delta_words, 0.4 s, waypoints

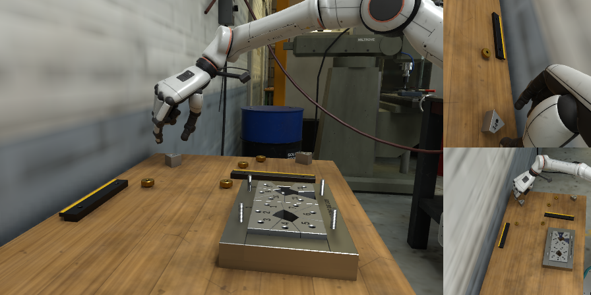R -133 159 925, -24 94 23, -75 -3 -66, 38, tips 22 25 177, 22 107 178, 9 62 105, -14 57 94, -30 55 85. Base. Camera 243, 0 20 98, 100 -1 0

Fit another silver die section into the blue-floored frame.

R left 1 down 20 tipaway 0 open 1t500500500i500500500m500500500r500500500l500500500
